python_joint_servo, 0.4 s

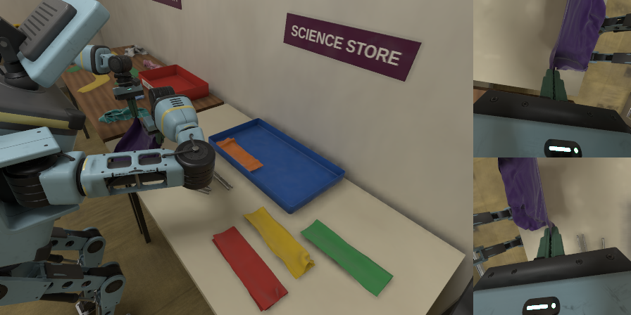R joints 114 32 -80 113 93 -79 -6, 445 -38 144, -2 33 -94, 100 -5 -4, 2. L joints 133 57 -102 113 110 -73 -41, 459 212 143, -6 -33 -94, -100 7 4, 2. Torso joints 367. Base. Camera 105 -842 714, 53 58 -62, 75 -66 2
right.servo_j([1.997, 0.554, -1.393, 1.968, 1.621, -1.387, -0.106])
right.gripper.move(0.002)
left.servo_j([2.316, 0.994, -1.783, 1.978, 1.922, -1.269, -0.708])
left.gripper.move(0.002)
torso.move(0.367)
base.move(0.000, 0.000, 0.000)

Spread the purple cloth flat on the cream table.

right.servo_j([1.967, 0.475, -1.424, 1.717, 1.671, -1.432, -0.276])
right.gripper.move(0.000)
left.servo_j([2.266, 0.841, -1.828, 1.737, 1.961, -1.309, -0.802])
left.gripper.move(0.000)
torso.move(0.366)
